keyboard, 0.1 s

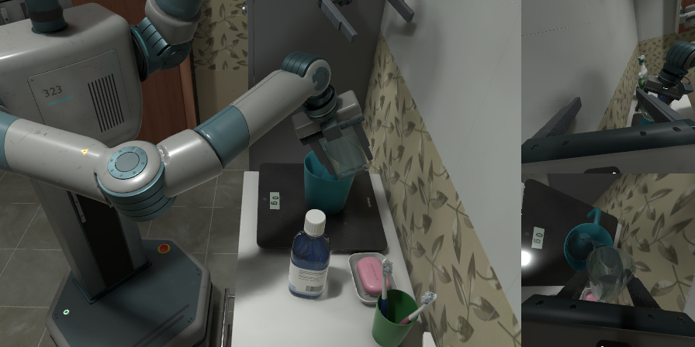R 198 592 717, 45 88 15, 89 -46 5, 76. L 254 355 879, 43 31 -85, -90 17 -40, 128. Camera 786, 1 66 75, 100 -1 0

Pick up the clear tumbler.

R> k1 x14
